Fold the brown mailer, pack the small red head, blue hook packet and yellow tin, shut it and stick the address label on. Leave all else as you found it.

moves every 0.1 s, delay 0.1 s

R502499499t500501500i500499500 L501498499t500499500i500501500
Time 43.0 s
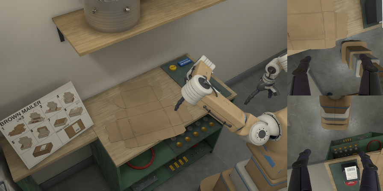C549 R653764470500600500405500469126t500426646i500574647e706675478 L559769463500600500595500531126t500575646i500426647e550683412

R502499499500486500500t500512500i500488500 L501498499500486500500t500488500i500512500
R501499499500465500500 L502499499500465500500i500512500e502498502
R501499499500452500500t500510499i500490499 L502499499500452500500t500490500i500511500
R502499499500448500500t500507499i500490499 L502498499500448500500t500493500i500511500
R502498499500446501500t500506500i500489500 L501498499500446500500t500494500i500511500
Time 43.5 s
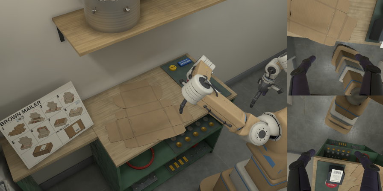C549 R653765470501600500441500419102t500440646i500559647e706673475 L560769463501600500559500581103t500560646i500441647e550683412

R501498500500447501500t500506500i500488500e500491490 L501498500500446501500t500495500i500511500e502499503
R501499500500446500500t500506500i500488500 L501499500500446501500t500494500i500511500
R502499499500447500500t500507500i500488500 L502498499500447500500t500493500i500511500
R513498506499460502500t500508500i500488500 L515496501500460498500t500492500i500511500
R531497519499480504500t500508500i500488500e532491514 L535493504501480495500t500492500i500511500
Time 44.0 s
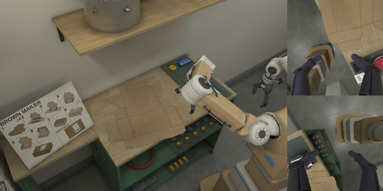C549 R654764470500600500523500403077t500449646i500543647e706669471 L560769463500600500477500597078t500551646i500457647e550683412

R544497527499496505500t500508500i500488500e546492521 L549491506502496494500t500492500i500512500
R547496529498500506500t500508500i500488500e551495521 L553490506502500494500t500492500i500512500
R546496529498501505500t500509500i500488500e552498518 L553490506502501493500t500492500i500512500
R546497529498501505500t500512500i500488500e553501514 L552491506502501492500t500489500i500513500
R546497528499500505500t500512500i500488500e553505511 L551491505502501492500t500488500i500513500
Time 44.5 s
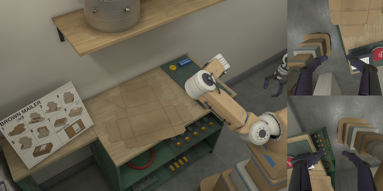C549 R676763485490599496531500405045t500463646i500525647e730665480 L585765467510599504468500595048t500538647i500474647e553681416

R547496529499500505500t500512500i500495500e557514514 L552491506503500492500t500487499i500506499
R547497528498500505500t500512500i500495500e557522514 L540492505502500494500t500487499i500505499
R546498528498500504500t500512500e554526510 L519496502t500487500
R534498521499500503500t500503499i500491498e537521505 Lt500493498i500514496
R516498509t500512495i500478490e516511502 Lt500496500i500501500
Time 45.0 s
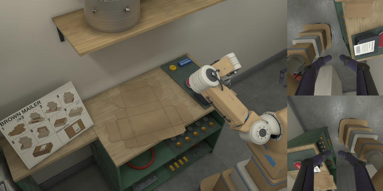C549 R699762500480598493532500405017t500482646i500515647e761673486 L604762469519598506469500595017t500518646i500484646e557680422

Rt500506498i500493497 L499499498t500492497i500511496
Rt500512497i500489495 Lt500483493i500520489
Rt500497503i500513505 Lt500501501i500495502
hold
Rt500495502 L501498499
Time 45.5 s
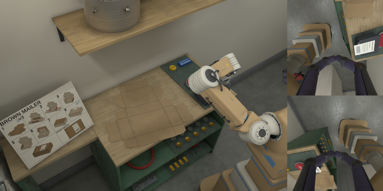C549 R701762501480598493532500405002t500488645i500507644e766676486 L604762469520598506469500595001t500511644i500493644e557680421

R500497499
L501498498
hold
L500498499
hold
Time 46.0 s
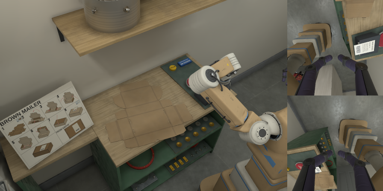C549 R701762501480598493532500405013t500485646i500515646e766676486 L604762469520598506469500595014t500515646i500485647e557680421

hold
B500505500
B501512500
B501520500
B501527500
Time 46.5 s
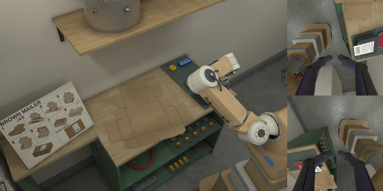C549 R698762501480598493532500405013t500485646i500515646e763676486 L601761468519598506469500595014t500515646i500485647e555680421

B501535500
B502542501
B502549501
B503555501
B503560501
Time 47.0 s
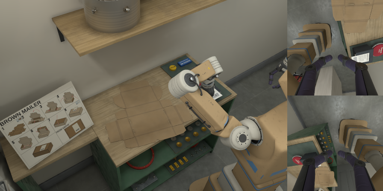C549 R674762494480598493532500405013t500485646i500515646e738676479 L577761461520598506468500595014t500515646i500485647e530680413

B503564501
B503567500
B503571500
B503573501
B503573501
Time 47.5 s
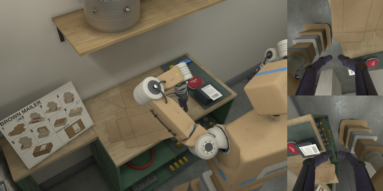C549 R639762484480598493532500405013t500485646i500515646e703676469 L542762451520598506468500595014t500515646i500485647e495680403

B503572501
B503571501
B503569501
B503568501
B503565501
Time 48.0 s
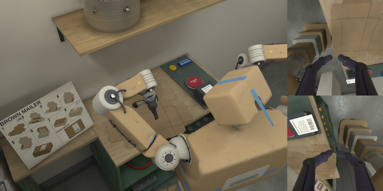C549 R603762474480598493532500405013t500485646i500515646e667676459 L506762441520598506468500595014t500515646i500485647e459680392

B503560500
B503554500
B502548501
B502541501
B501535500
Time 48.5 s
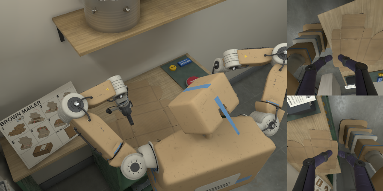C549 R578762467480598493533500405013t500485646i500515646e645676453 L481762434520598506468500595014t500515646i500485647e437680386

B501527500
B501518500
B501510500
hold
R502499499
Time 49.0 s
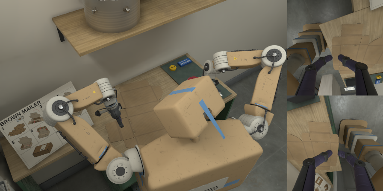C549 R567762464480598493533500405013t500485646i500515646e633676449 L470762431520598506468500595014t500515646i500485647e425680383

hold
hold
hold
R500500499 L500500499
R501504499e501513506 L501504499e505498499
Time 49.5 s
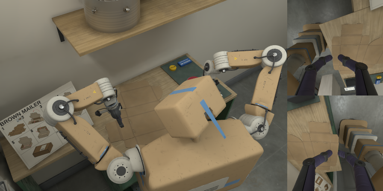C549 R568762464480598493533500405013t500485646i500515646e632676449 L470762431520598506468500595014t500515646i500485647e425680382

R501510499e502525509 L501510499e508499498
R501517499e502533510 L501516499e509504497
R500521499e501536510 L500521499e508510499
R500526499e500539511 L500526498e506515501
R500526499e500536510 L500526498e503519502
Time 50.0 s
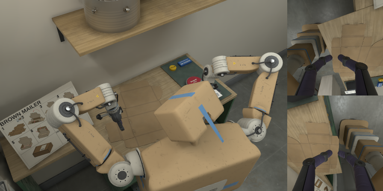C549 R568770464480598493532500405013t500485646i500515646e634688453 L471770431520598506468500595014t500516646i500485647e428681381

R500522499e500531507 L500522499e501520502
R501520498e499530506 L500520499e500521502
R501520498e499529506 L500519499e500521502
R500518499e498527505 L501518499e501520502
R500519499e498529506 L501519499e501521502
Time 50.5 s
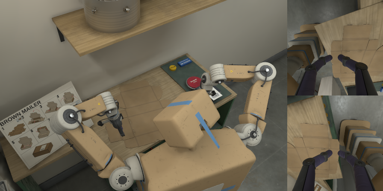C549 R568784464480598493533500405013t500485646i500515646e635709457 L471784431520598506468500595014t500516646i500485647e428694382

R500519499e498529506 L500519499e500520502
R500521499e498529506 L500521499e500521503
R500519499e498527505 L500519499e501520502
R500520499e498530506 L500521498e501521502
R501520499e498531506 L500520499e500521502
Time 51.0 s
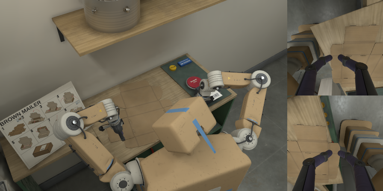C549 R568795464480598493533500405013t500485646i500515646e635724460 L471795431520598506468500595014t500516646i500485647e428704382

R500519499e498530506 L501518499e500520502
R500519498e497531507 L501518499e501520502
R500514498e497529506 L500514499e501518500
R501508499e497520504 L500508499e501513500
hold
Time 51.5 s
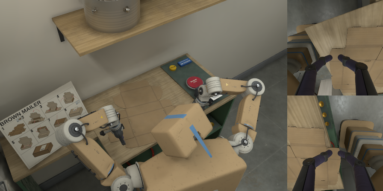C549 R568804464480598493533500405013t500485646i500515646e634738462 L471804431520598506468500595014t500516646i500485647e428713381

hold
hold
hold
hold
R496511499e496503502 L498511501e496511509
R493522501e493504504 L496523503e491520515
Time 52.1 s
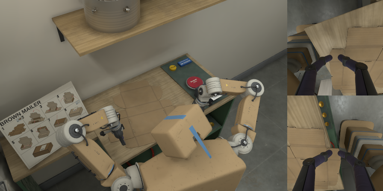C549 R568804464480598493533500405013t500485646i500515646e634739463 L471804431520598506468500595014t500516646i500485647e428715382

R491527502500501500500e491505505 L494528505e489525516
R492526502e491504504 L494526504501500500500e490524514
R495521500e493502503 L497521502e494518511
R498514499e496499501 L500515500e498512510
R500507499 L501508499
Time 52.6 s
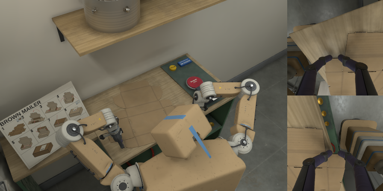C549 R564817465481598493532499405013t500485646i500515646e630740464 L468817433520598506468500595014t500516646i500485647e424724388

R501504498 L501505499
Rt500499501 Li500501500
Lt500496499i500506498
L501502499t500492498i500512496
R501502498t500498502 L500489498t500488496i500518493
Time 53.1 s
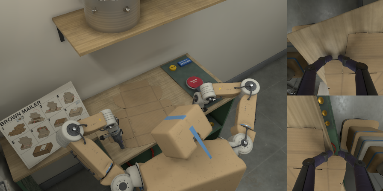C549 R564818465480598494532501405012t500486645i500515646e630739464 L468818433520598507468499595012t500515645i500486646e423725389

R501500498 L500473496t500503502i500495503
R501500497t500497502 L499463497i500490504e500490487
Rt500497502 L499464498e499494490
Rt500497502 L499478499
hold
